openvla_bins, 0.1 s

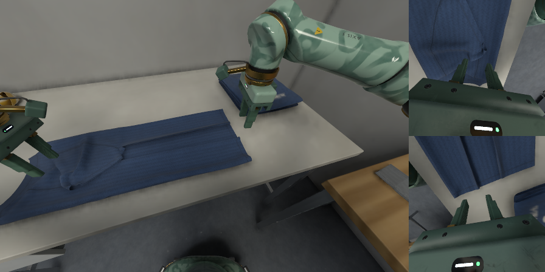R 124 -53 408, -1 64 77, -10 -76 64, 40. L -382 64 323, 1 71 71, 10 70 -70, 40. Base. Head 0 50. Camera 1194, 0 -64 -77

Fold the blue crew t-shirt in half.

128 128 128 128 128 128 93 128 128 128 128 128 128 94 132 142 117 128 128
